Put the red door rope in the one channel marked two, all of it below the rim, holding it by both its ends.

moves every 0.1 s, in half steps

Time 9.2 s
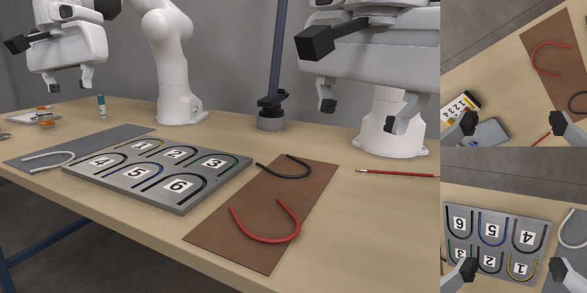C520 R423525405506597477409515539080e398435526 L541524338486599495452497588080e633424406

R500500500500500500460 L500500500500500500460
R503500501498512501460 L500500500498490501460
R507500503497532502460 L499500498498474504460
R513498505496556505500 L496500498496456505500
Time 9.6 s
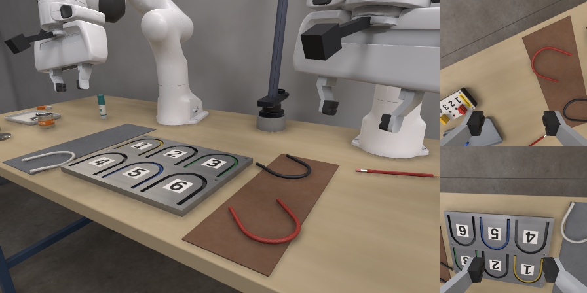C520 R424525406501597475418515555057e401432525 L541524338485599492440497580059e632423407

R522496507496574508461 L497500495494442506460
R530498509496582508500 L494502494493434504500
R533498509497586509500 L494504494491432504500
R537498509498588508500 L492502496491432504500
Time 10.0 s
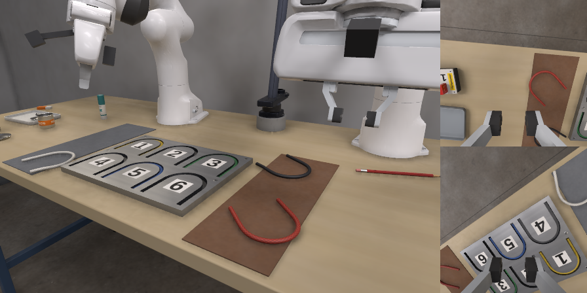C520 R431524408479596480467513594026e424418519 L540525337489597480408498540026e619417415

R544500509501588509500e604472464 L492502496489430502500
R544502509502586511500e602482462 L489502495488432501500
R548500506504582509500e627488463 L488504496490436500500
R549500505506582508500e656500463 L491506497492436498500
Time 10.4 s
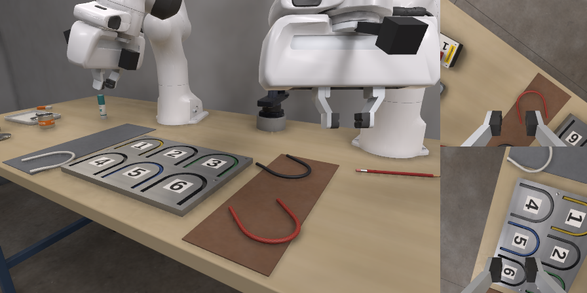C520 R441524409466594501533511594026e449413511 L537526336502595470401498488026e609416419

R554502505506586508500e655518461 L488506501491432497500
R561510507509592506500e633534454 L487508502489426495500
R567508503509594503500e609542451 L485508503489424495500
R571510498511596502500e583548448 L483510504491424494500
